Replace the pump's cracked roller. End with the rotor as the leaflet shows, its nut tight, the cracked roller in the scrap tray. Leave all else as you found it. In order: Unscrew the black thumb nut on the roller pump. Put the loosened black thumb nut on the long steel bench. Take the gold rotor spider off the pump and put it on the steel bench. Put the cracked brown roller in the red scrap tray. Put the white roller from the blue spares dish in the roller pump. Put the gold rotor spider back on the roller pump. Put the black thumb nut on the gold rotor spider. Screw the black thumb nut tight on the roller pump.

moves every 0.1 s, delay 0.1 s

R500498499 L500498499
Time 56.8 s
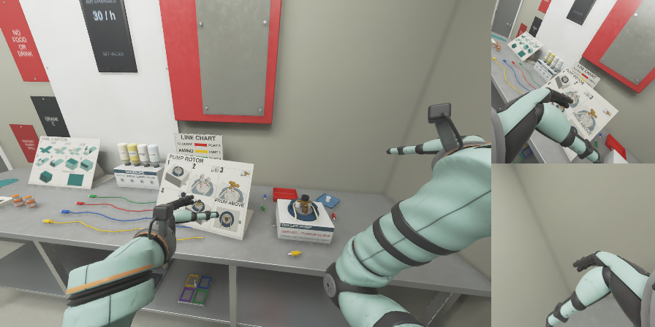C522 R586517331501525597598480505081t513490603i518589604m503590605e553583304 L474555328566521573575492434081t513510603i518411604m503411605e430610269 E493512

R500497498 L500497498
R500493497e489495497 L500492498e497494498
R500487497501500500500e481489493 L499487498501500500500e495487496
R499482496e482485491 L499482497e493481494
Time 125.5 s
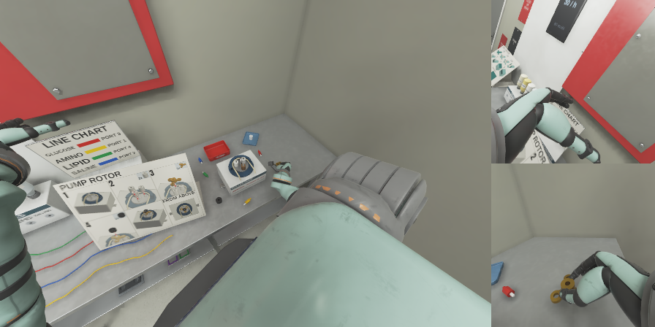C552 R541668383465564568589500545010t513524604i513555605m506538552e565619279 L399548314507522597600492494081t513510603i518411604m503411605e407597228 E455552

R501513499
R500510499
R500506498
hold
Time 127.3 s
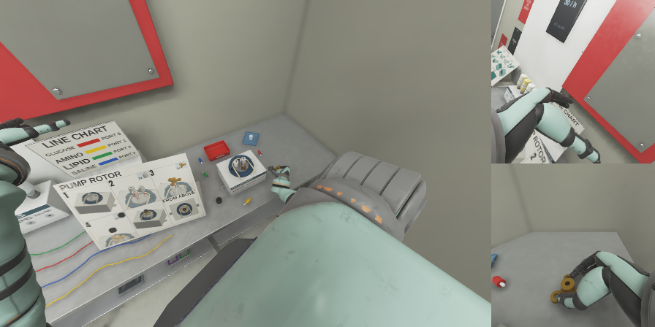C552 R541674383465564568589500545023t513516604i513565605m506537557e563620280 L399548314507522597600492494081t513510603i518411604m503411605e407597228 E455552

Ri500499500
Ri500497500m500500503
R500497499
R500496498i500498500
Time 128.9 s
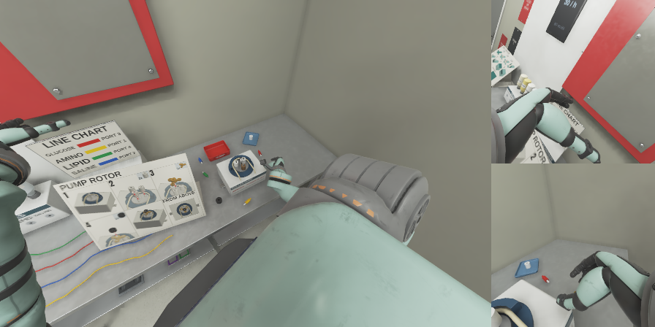C552 R520644369450566556574499567023t513515604i513564605m505537562e572616272 L399548314507522597600492494081t513510603i518411604m503411605e407597228 E455552

R464492488499486500500e500501509
R469495490500489500500e499501508
R477497492500492500500
R485497494499494500500
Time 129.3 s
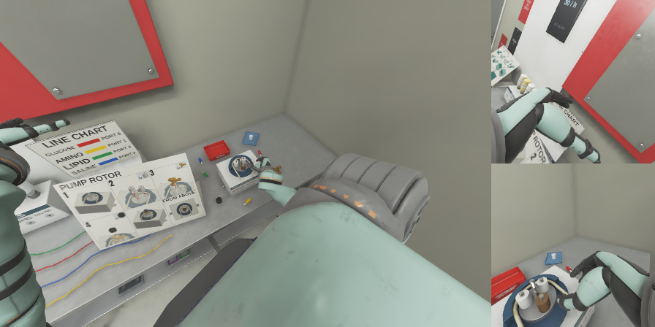C552 R505641364441567545561499580023t513515604i513564605m505537562e571616275 L399547314507521597600492494081t513510603i518411604m503411605e407597229 E455552

R492498496
R498498498500499500500
R500498499
hold
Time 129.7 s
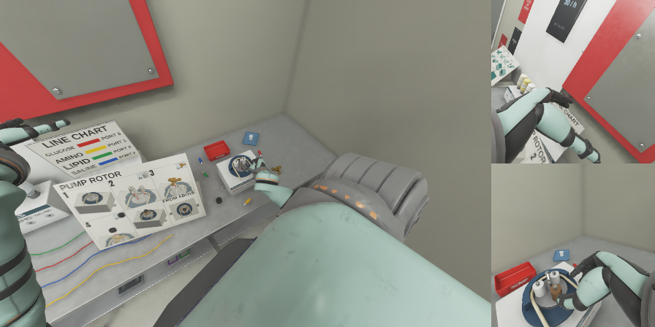C552 R502641362439567542557500582023t513515604i513564605m505537562e571617276 L399548314507522597600492494081t513510603i518411604m503411605e407597229 E455552

hold
hold
R496503502
R493509505
R491511506
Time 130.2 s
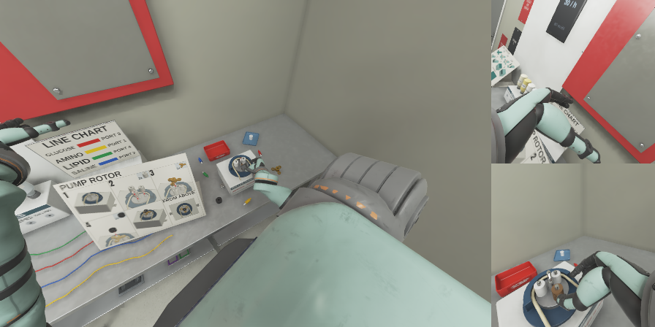C552 R500643364439567542557500582023t513515604i513564605m505537562e569617277 L399547314507522597600492494081t513510603i518411604m503411605e407597229 E455552

R490511506501499501500
R492510505
R494506504
R497502501
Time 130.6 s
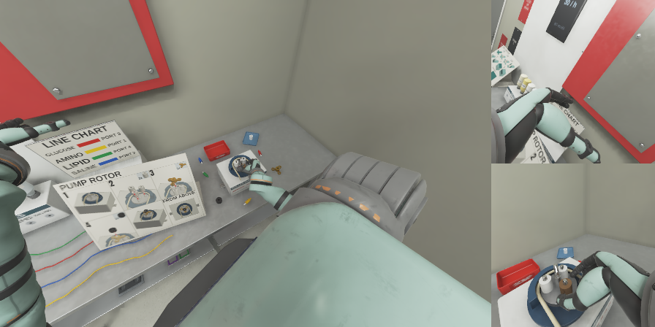C552 R496648366438566542557500582023t513515604i513564605m505537562e566619279 L399548314507522597600492494081t513510603i518411604m503411605e407597228 E455552

R499500499
hold
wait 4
R501498500
hold
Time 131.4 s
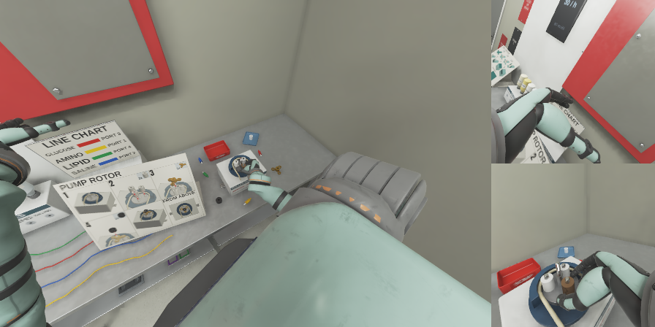C552 R496648367438566542557500582023t513515604i513564605m505537562e565619279 L399548314507522597600492494081t513510603i518411604m503411605e407597228 E455552

hold
hold
R500498498t500505500i500495500
R500498498499501499500t500511500i500490500e500500502
Rt500511500i500489500
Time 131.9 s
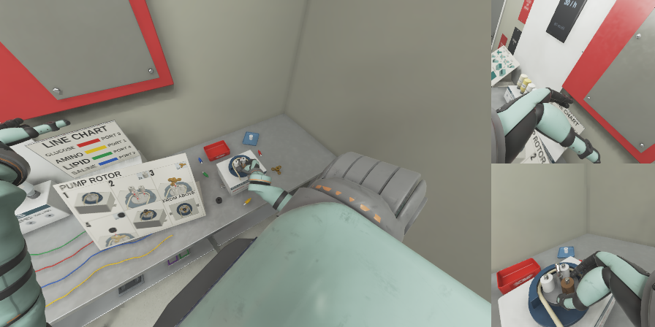C552 R496648367439567542557500582017t513519604i513560605m505537562e565619280 L399548314507522597600492494081t513510603i518411604m503411605e407597228 E455552

R500498499t500503500i500498500
Rt501506498i501494498m500500499
Rt501510497i502489497m500500497
Rt501512497i502488497
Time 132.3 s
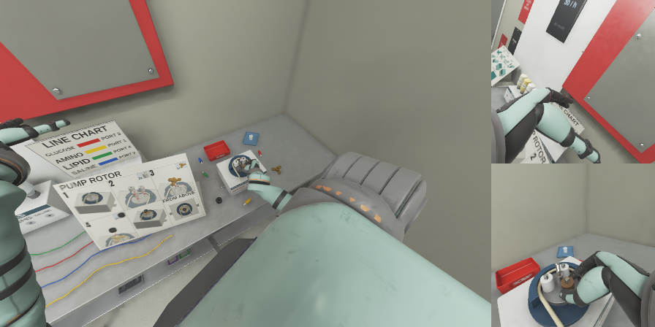C552 R496648366439567542557500582008t513525604i513554604m505537561e565619280 L399548314507522597600492494081t513510603i518411604m503411605e407597228 E455552

Rm500500497
Rm500500497
R500497499
R500489499m500500497
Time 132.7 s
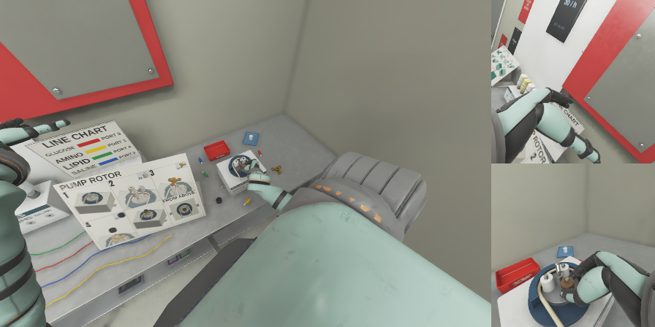C552 R496648366439567542557500582007t513526604i514554605m505537557e565619280 L399548314507522597600492494081t513510603i518411604m503411605e407597228 E455552

R500479499
R500472499
R499467501m500500498e497501506
R493467508499501499500e487504514
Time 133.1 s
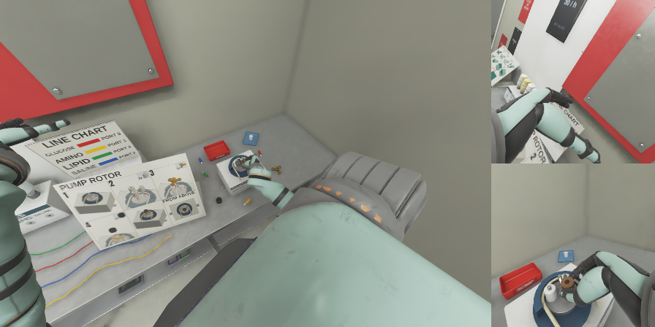C552 R496637367439567542557500582007t513526604i514554605m505537555e564619281 L399548314507522597600492494081t513510603i518411604m503411605e407597229 E455552

R486469516498503498500e472507521
R479470524498505497500e459507530
R473472529497506496500e456502542
R469479533496507496500e453497545
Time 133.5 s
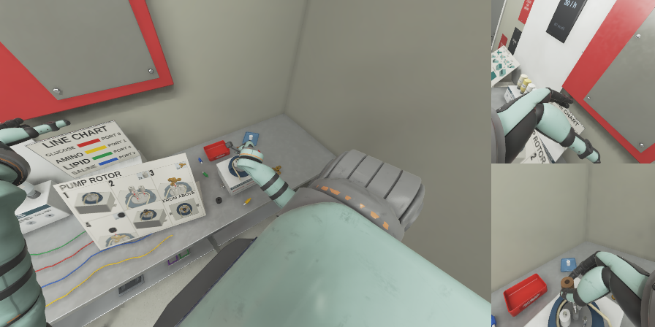C552 R487625377445572543562501578007t513526604i514554605m505537554e549621294 L399548314507522597600492494081t513510603i518411604m503411605e407597229 E455552

R468487536496507496500e449492540
R468496536496507495500e450488535
R468502536496507495500e453483534
R468506535496507495500e457479533
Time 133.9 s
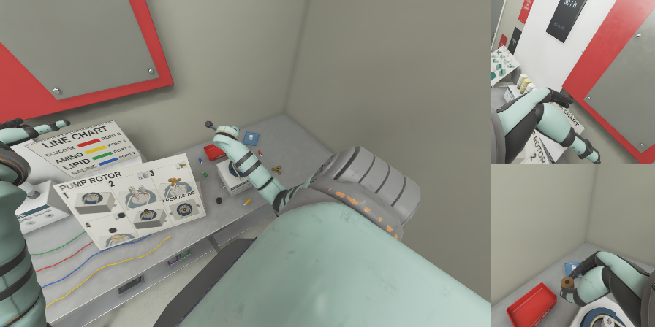C552 R473623393455578543571501571007t513526604i514554605m505537554e527616310 L400548314507522597600492494081t513510603i518411604m503411605e407597228 E455552

R470509534496507496500e461476531
R474510531497506497500e466474528
R478510525498505497500e472474524
R484507518498504498500
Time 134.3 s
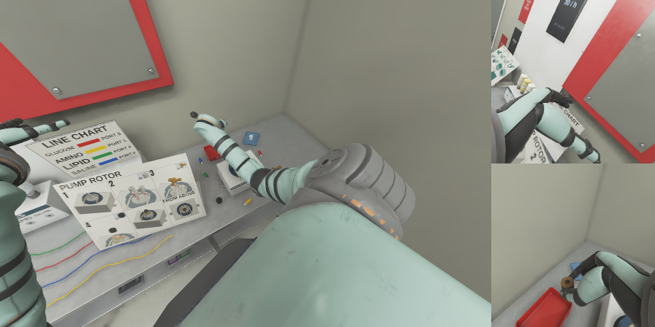C552 R460628407464583543577500564007t513526604i514554605m505537554e512605322 L400548314507522597600492494081t513510603i518411604m503411605e408597228 E455552

R491504511499502499500
R496501504
R499500500500500500500
Rt502510497m500501499
